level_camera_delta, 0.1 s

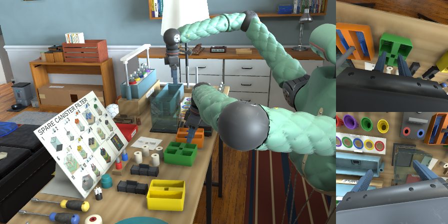R 7 470 1546, 0 100 0, 7 0 -100, 110. L 62 614 1159, -25 97 9, -32 0 -95, 31. Base. Camera 717, -2 39 92, 100 5 0

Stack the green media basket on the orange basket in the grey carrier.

R500500500500500500500 L497511492499501500500 B500500500
